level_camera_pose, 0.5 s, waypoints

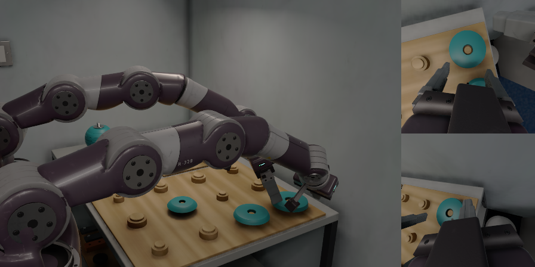R 315 497 942, 32 68 66, 81 17 -57, 0. L 198 508 977, 41 91 3, 9 -1 -100, 84. Base. Camera 579, 0 33 94, 100 -1 0
R579624486532568566581517443000 L549627494541591503509499400084 B500500500

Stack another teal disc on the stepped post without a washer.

R577634488 L551636496540591503509500400084 B500499500
